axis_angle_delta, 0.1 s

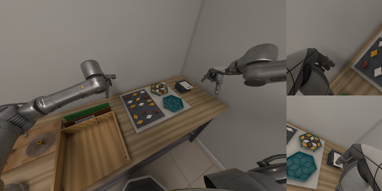R 507 -473 312, 0 1 -100, 100 -3 0, 73, tips 9 -10 133, 17 111 135, 7 47 80, -11 43 72. L 661 125 239, 0 0 -100, -100 0 0, 104, tips 9 10 133, 25 -112 135, 6 -113 135, -11 -113 131. Camera 136 -16 658, 71 -13 -69, -17 -98 0

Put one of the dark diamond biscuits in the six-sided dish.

right position: 0.0 -0.7 -2.6; rotation: 0.44 0.41 -0.80 1.9; gripper: 7.3; thumb: 0.0 0.0 0.0; index: 0.0 0.2 0.0; middle: 0.0 0.0 0.0; ring: 0.0 0.0 0.0
left position: 0.0 0.0 0.0
